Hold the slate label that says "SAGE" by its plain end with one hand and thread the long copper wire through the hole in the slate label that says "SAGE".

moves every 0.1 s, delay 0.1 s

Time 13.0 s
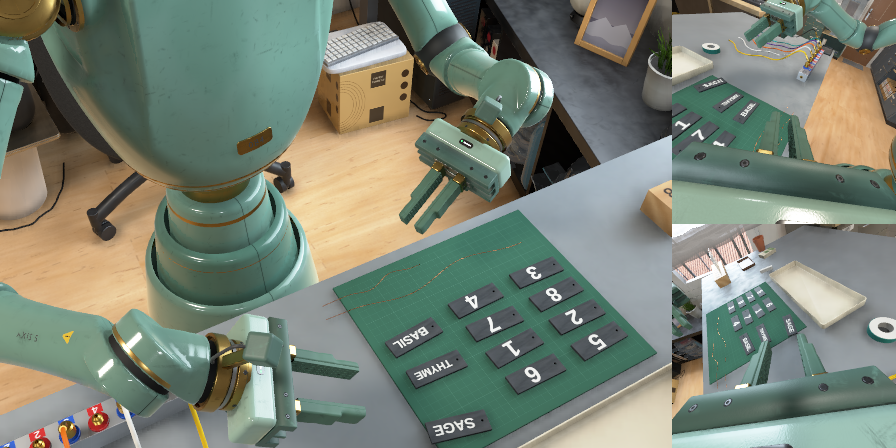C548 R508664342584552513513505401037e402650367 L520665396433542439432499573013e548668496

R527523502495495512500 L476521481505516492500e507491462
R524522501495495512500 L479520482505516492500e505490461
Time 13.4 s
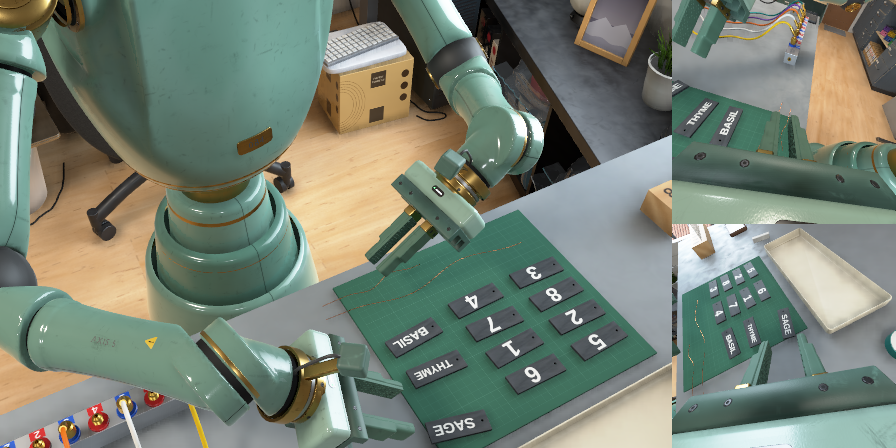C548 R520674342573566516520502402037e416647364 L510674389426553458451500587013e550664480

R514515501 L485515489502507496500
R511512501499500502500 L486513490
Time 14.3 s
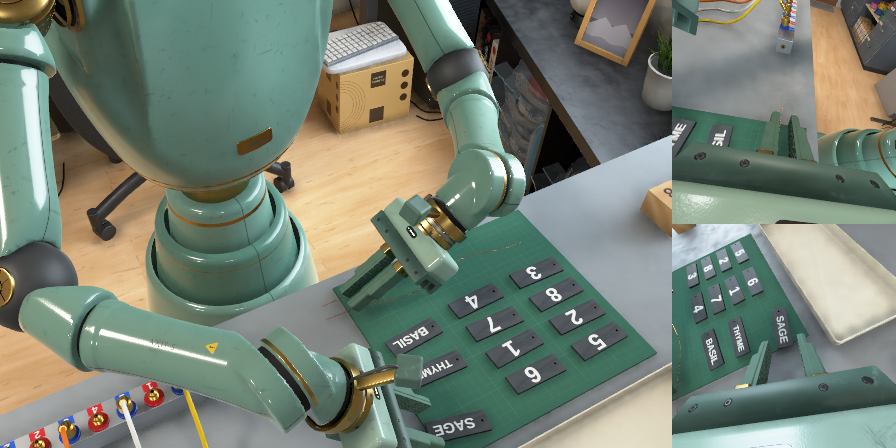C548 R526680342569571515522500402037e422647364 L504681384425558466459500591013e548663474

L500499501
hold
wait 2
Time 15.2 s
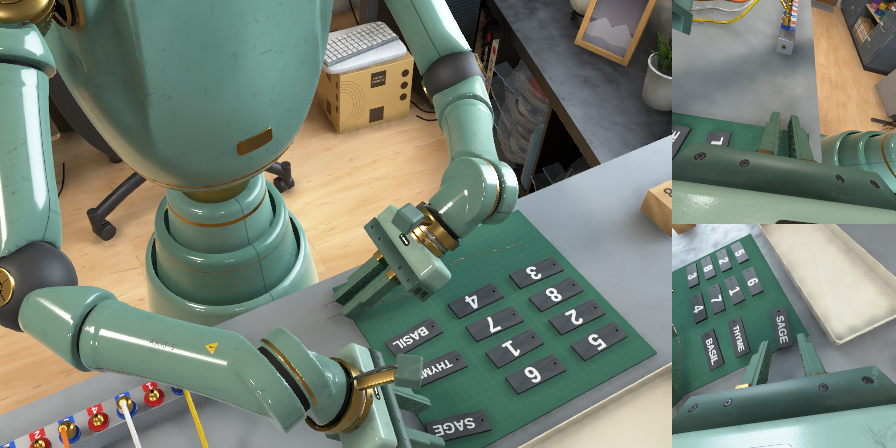C548 R526681342569571515521500402037e422647364 L501684382425558466459500591013e546664472

L499502500
L499501500500500500500
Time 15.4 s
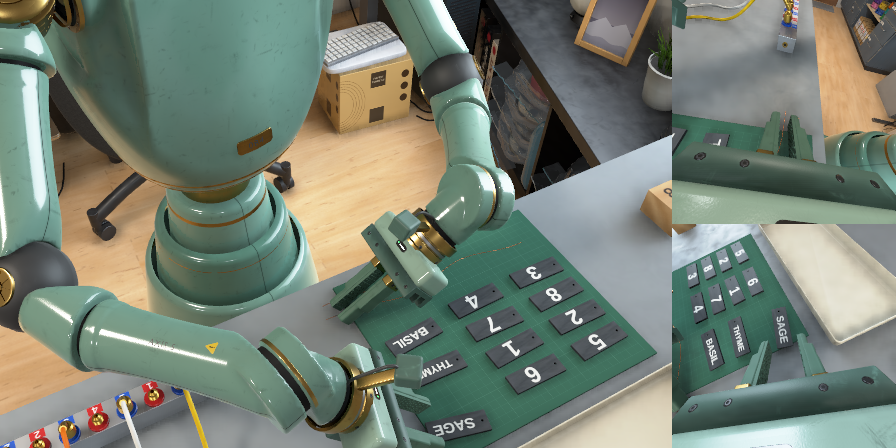C548 R526680342569571515522500402037e422647364 L501684382425557466459500591013e546664472

hold
L499501500500500500487
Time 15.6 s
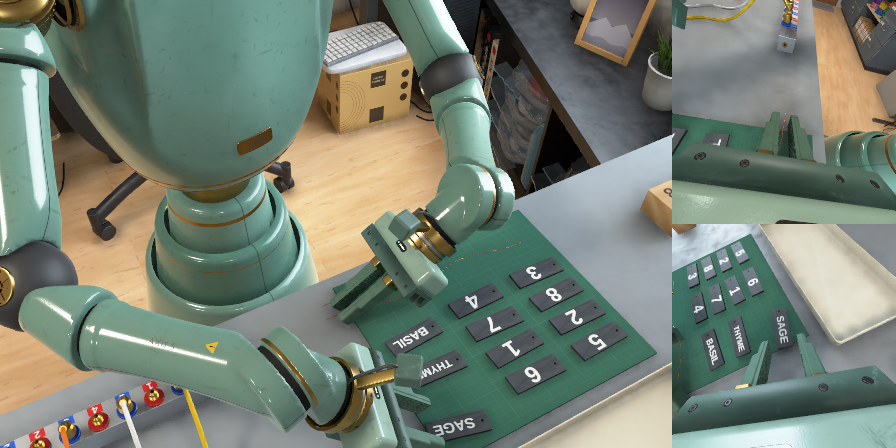C548 R526680342569571515522500402037e422647364 L501684382425557466459500591013e546664472

hold
hold
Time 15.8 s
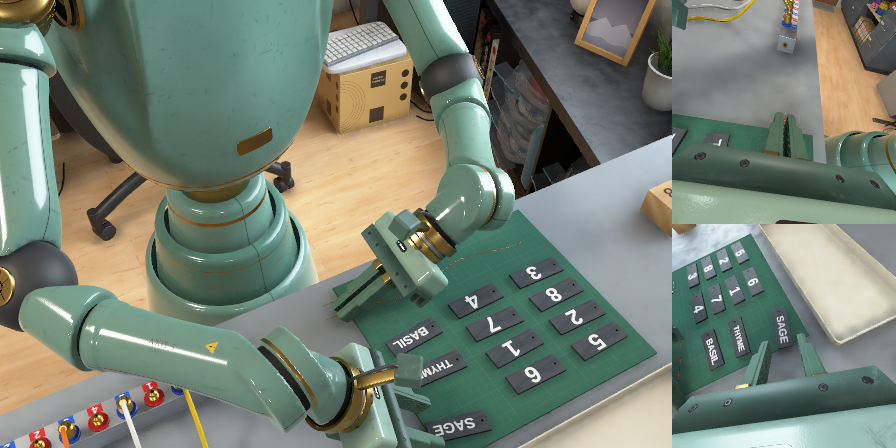C548 R526680342569571515521500402037e422647364 L501684381425557466459500591000e546664472

hold
hold
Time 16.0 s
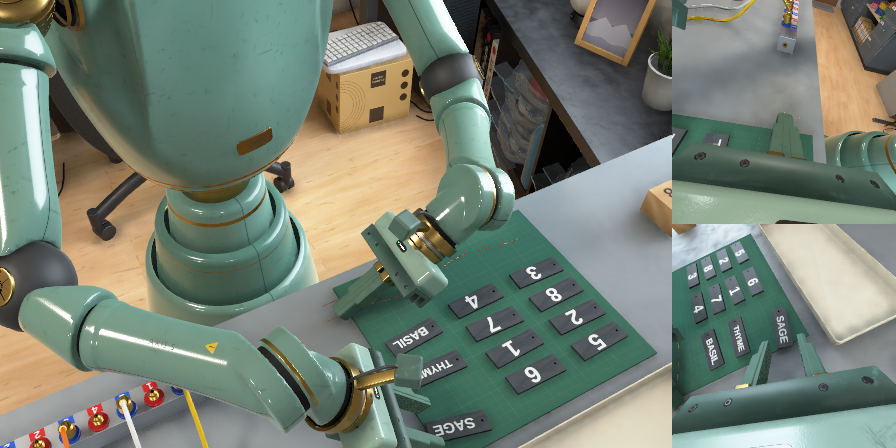C548 R526680342569571515521500402037e422647364 L501684381425557466459500591000e545664472

L499499500
L499497499
L495497494
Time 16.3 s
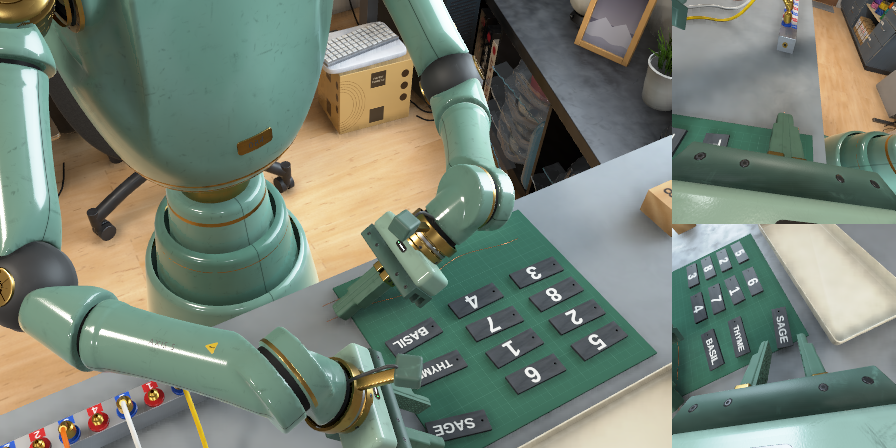C548 R526681342569571515521500402037e422647364 L500684381425557466459500591000e546664472

L491499490
L492500493
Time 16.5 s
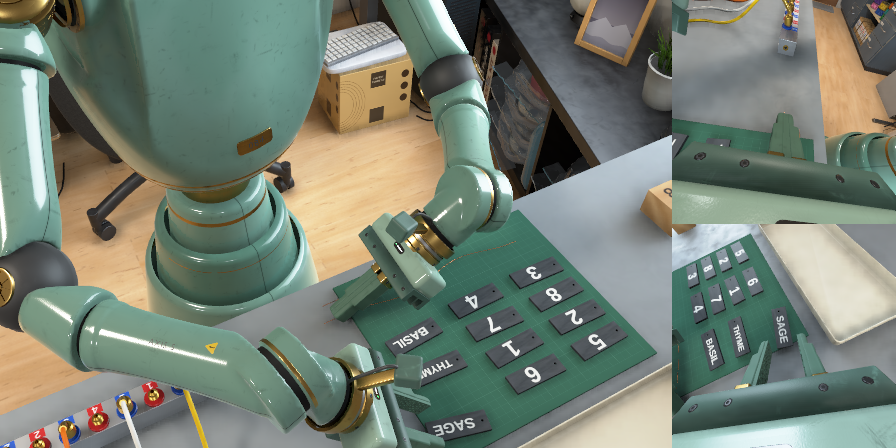C548 R526680342569571515521500402037e422647364 L499684379425557466459500591000e544663469

L497500498
hold
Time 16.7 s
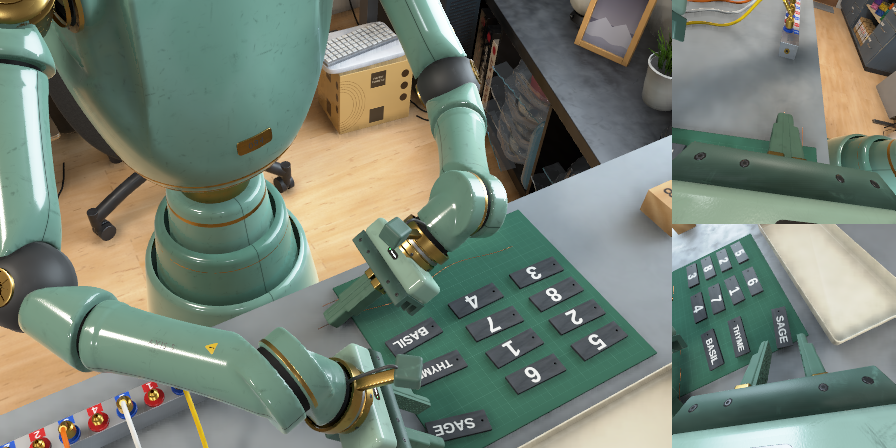C548 R526680342569571515522500402037e422647364 L498684378425557466459500591000e544663469

hold
hold
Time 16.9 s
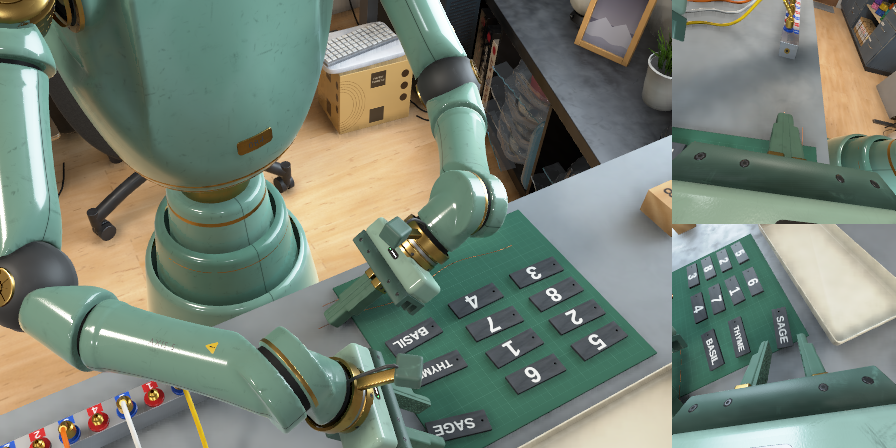C548 R526680342569571515522500402037e422647364 L498684378425557466459500591000e544663469

R503500502 L499500500500500500513
R507502503500499500500 L500500500
R510505504 L502499501
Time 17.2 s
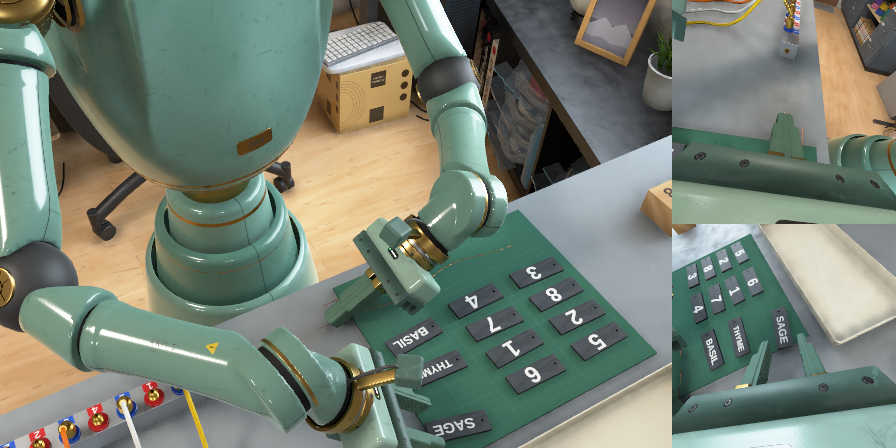C548 R527681343569571515522500402037e424647365 L498684378425557466459500591000e544663469

R510507503 L503499502
R507508503 L504500502
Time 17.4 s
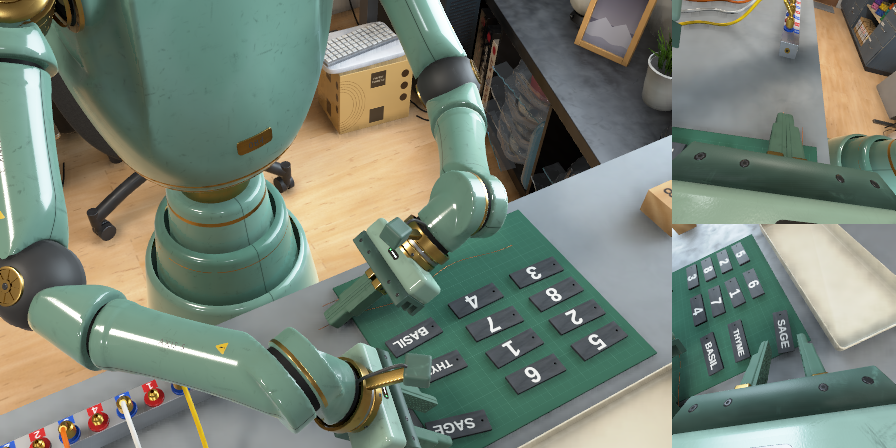C548 R529682343569571516522500403037e426647365 L499684379425557466459500591013e544663469

R503507501 L505501503
L504502502
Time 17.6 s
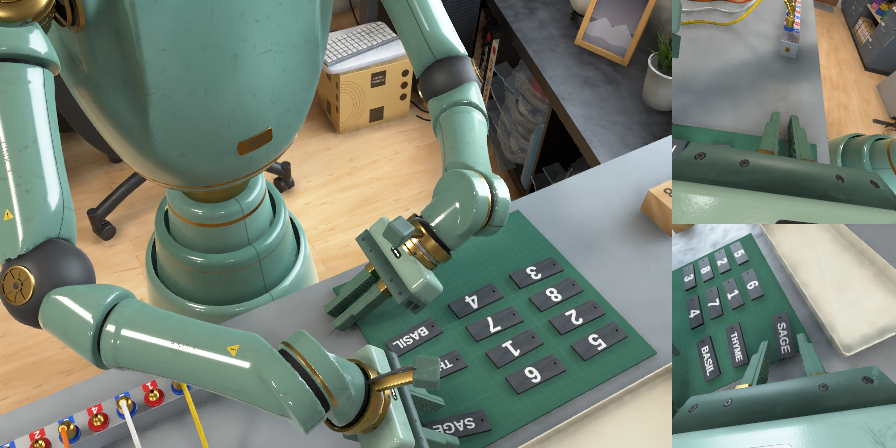C548 R530684343569571516522500403037e427647366 L499684379425557466459500591013e545663470

R500501501 L502502501
hold
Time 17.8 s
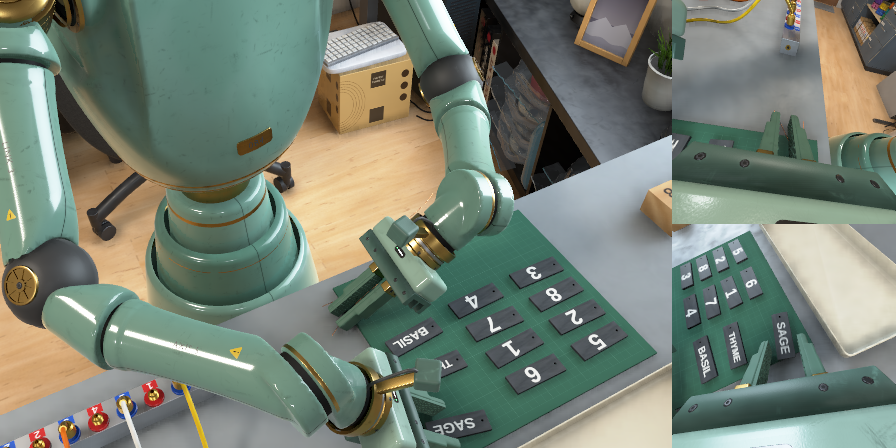C548 R530684343569571516522500403037e427647366 L500684379425557466459500591013e545663470

hold
R500501500
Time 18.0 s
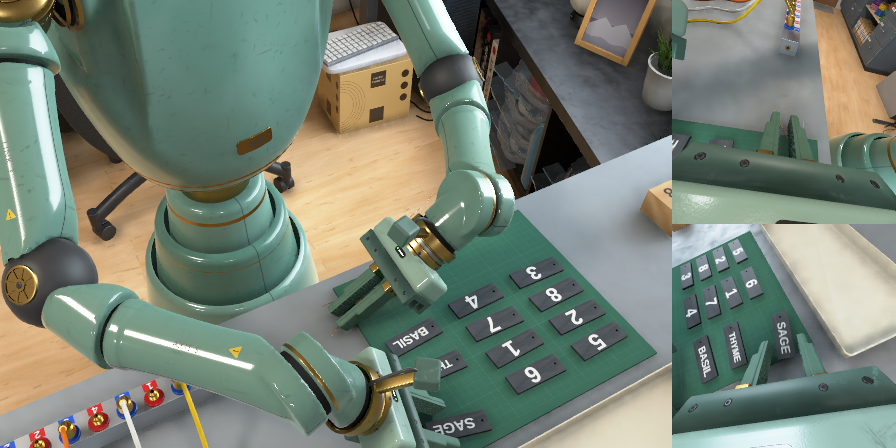C548 R530684343569571516522500403037e427647366 L500684379425557466459500591013e545663470

R500502500
hold
hold
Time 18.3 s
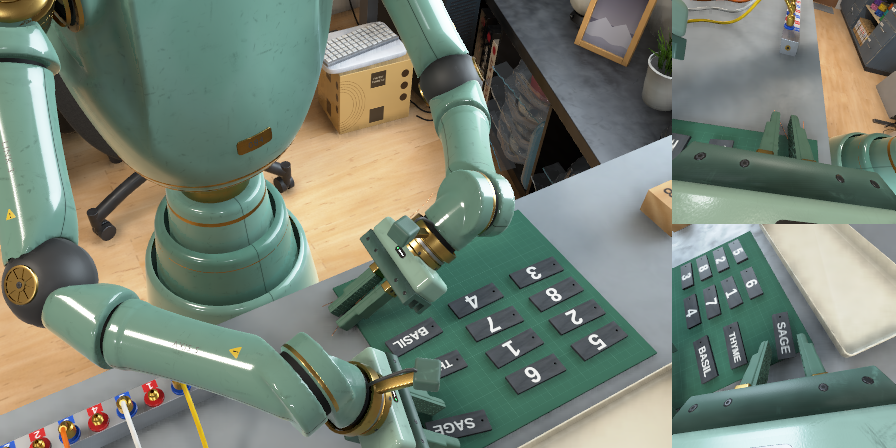C548 R530684343569571516522500403037e427647366 L500684379425557466459500591013e545663470

L500500500501495500500e494505505
Re501503503 L500499500501490500500
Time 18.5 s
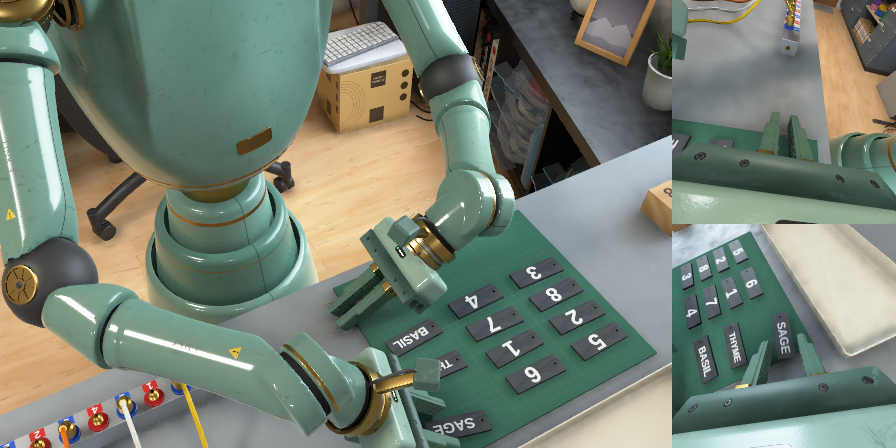C548 R530684343569571516522500403037e427647366 L500684379426557465457500590013e544664471

L501498500500485499500
L501499499500482499500
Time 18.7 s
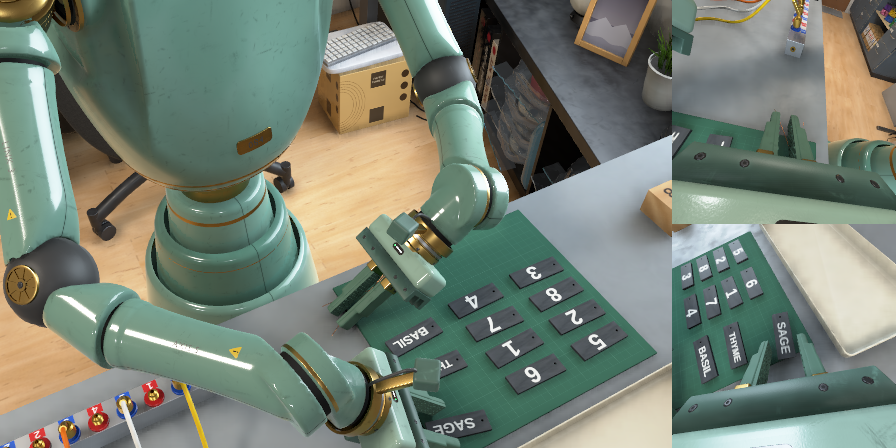C548 R530684343569571516522500403037e427648366 L500684379430557457448500585013e542666474

L501499499500480500500
L501500499500480500500
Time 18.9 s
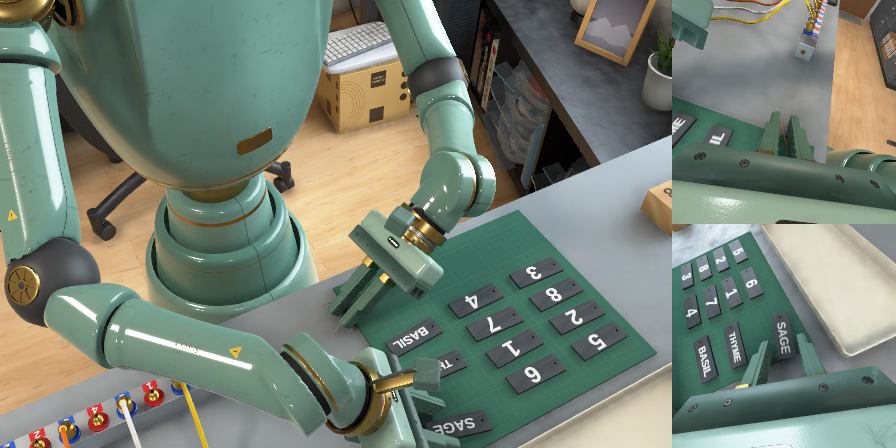C548 R530684343569571516522500403037e427648367 L501684379439557445433500574013e540669478

L501500500500480500500e477514518
L501501500500481500500
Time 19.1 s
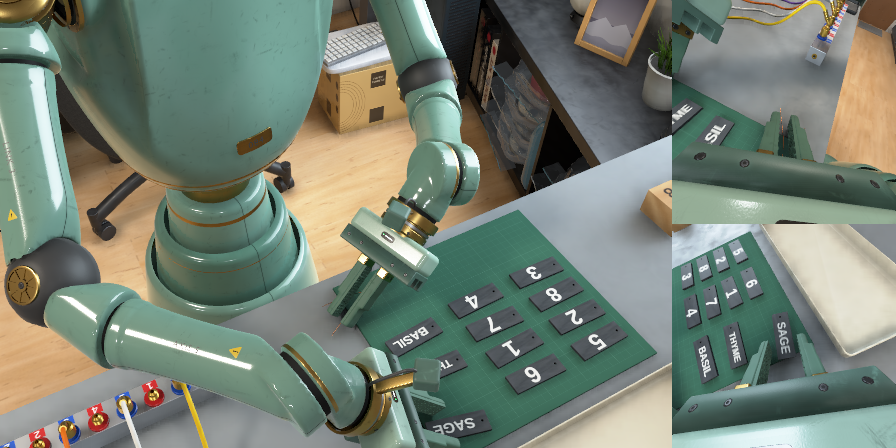C548 R530684343569571516522500403037e427648367 L501684379447557437423499564013e535672482

L500502500500485500500
L500503500500490499500
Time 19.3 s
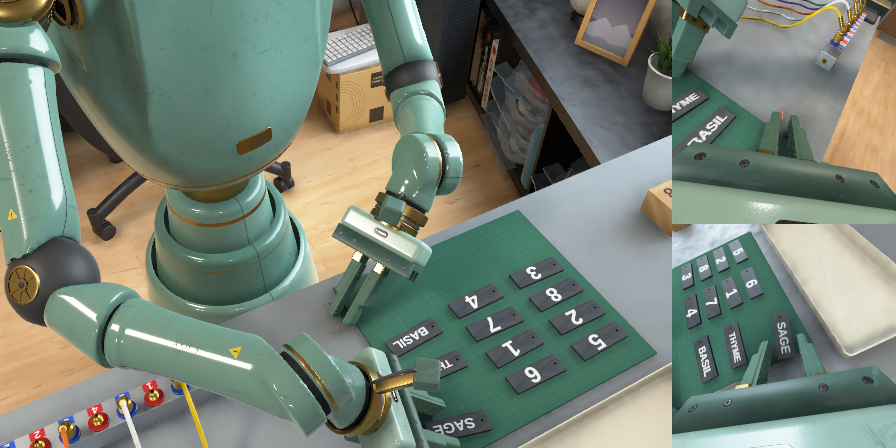C548 R530684343569571516522500403037e427648367 L501684379453557433418499557013e531674485

L500503500500495499500
hold
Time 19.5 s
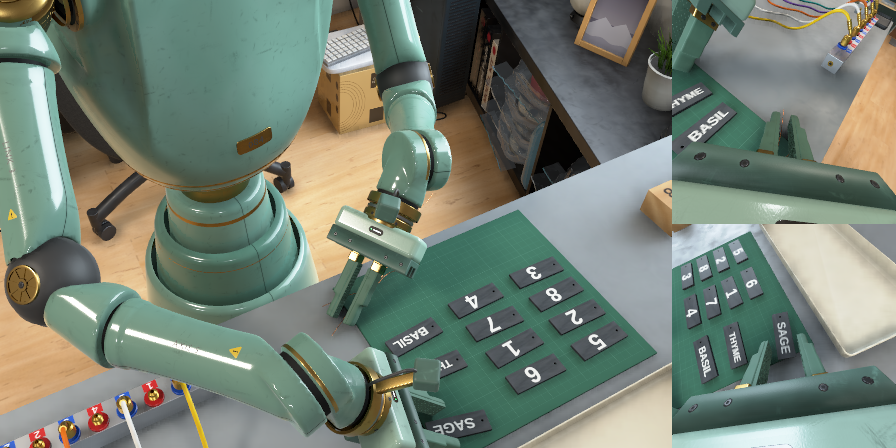C548 R530684343569571516522500403037e427648367 L501684379456557431416500554013e529675486

hold
R500502500500500500463 L500503500501500500487
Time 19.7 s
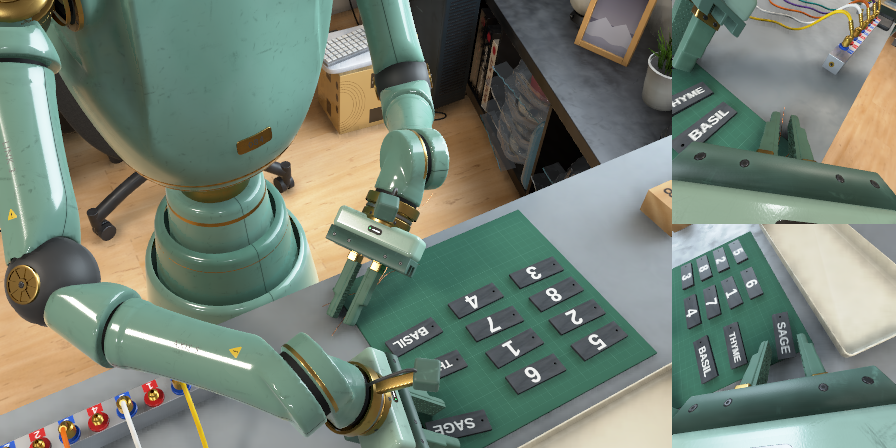C548 R530684343569571516522500403037e427648367 L501684379456557430415500553013e529675486

hold
hold
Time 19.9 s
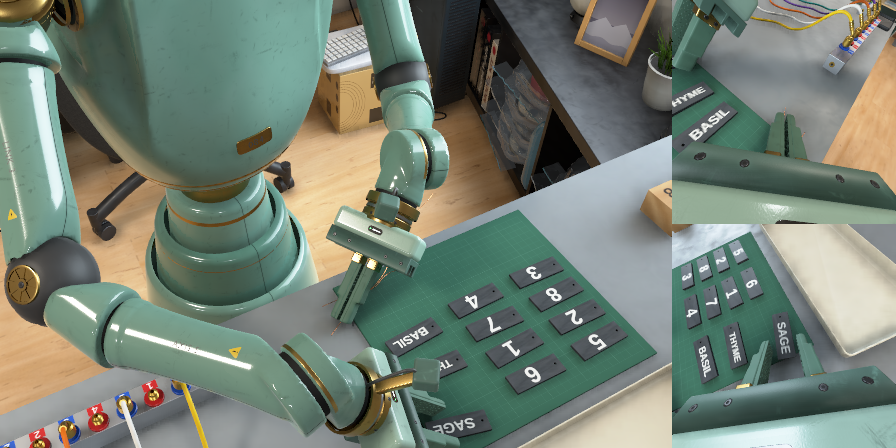C548 R530684344569570516522500403024e427648367 L501684379456557430415500553000e529675486

hold
R500501500 L499502500
